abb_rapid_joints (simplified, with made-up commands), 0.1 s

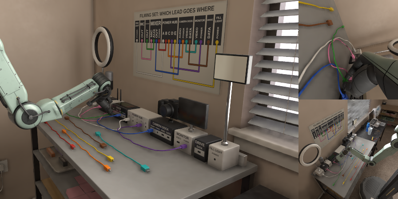R joints -16 16 96 38 -74 -90, 633 287 844, 54 15 -82, -14 99 9, 1, tips 19 42 148, 21 69 150, 8 54 77, -14 52 68. Torso joints 604. Base. Camera 209 -1006 1217, 44 87 -22, 89 -45 3
MoveAbsJ [-16.0,16.1,96.1,37.9,-74.4,-89.7], v10, fine, tool0;
g_MoveTo 0.8;
Set_thumb [19.3,41.7,148.2];
Set_index [21.5,69.3,150.3];
Set_middle [8.3,53.9,76.8];
Set_ring [-13.9,51.5,68.2];
Set_torso [604.2];
Set_base [0.0,0.0,0.0];

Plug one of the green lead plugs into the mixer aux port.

MoveAbsJ [-15.7,17.0,94.8,38.7,-74.8,-90.9], v60, fine, tool0;
g_MoveTo 0.0;
Set_thumb [20.1,48.7,146.3];
Set_index [22.4,61.7,148.2];
Set_middle [8.3,53.9,75.8];
Set_ring [-13.9,51.5,68.3];
Set_base [0.1,0.0,0.0];
